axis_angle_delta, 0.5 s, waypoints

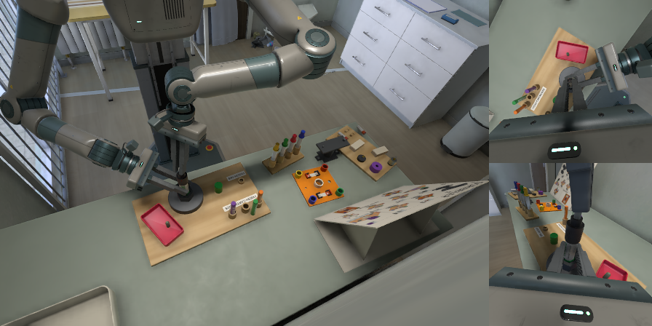R 522 -67 92, 50 77 -41, 84 -55 -1, 25. L 522 -73 201, 17 -17 -97, -72 -69 0, 10. Base. Camera 992 -122 847, -53 29 -80, 39 92 8

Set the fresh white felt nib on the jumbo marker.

right position: 0.0 0.0 0.0; rotation: -0.80 -0.56 0.23 0.2; gripper: 0.0
left position: 0.0 0.0 -1.6; rotation: 0.72 0.63 0.30 0.2; gripper: 0.6
base: 0.0 0.0 0.0
